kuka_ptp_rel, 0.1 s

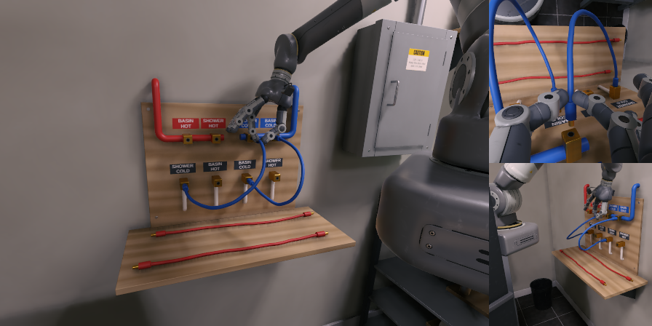R joints 74 43 64 103 -39 67 -80, 564 -154 326, 10 34 -93, 55 76 34, 3, tips 0 -14 175, 30 94 177, 0 12 177, -30 93 177. Torso joints 858. Camera 111 442 435, 63 -73 -25, -75 -66 3

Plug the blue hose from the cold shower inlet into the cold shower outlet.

PTP_REL {A1 -0.04, A2 0.04, A3 -0.04, A4 -0.08, A5 -0.03, A6 0.03, A7 -0.02}
GRIP(0.0)
SET_thumb({thumb_x 0.0, thumb_y -5.5, thumb_z 3.0})
SET_index({index_x 0.0, index_y -1.5, index_z 0.5})
SET_middle({middle_x 0.0, middle_y 7.5, middle_z 5.0})
SET_ring({ring_x 0.0, ring_y -1.6, ring_z 0.5})
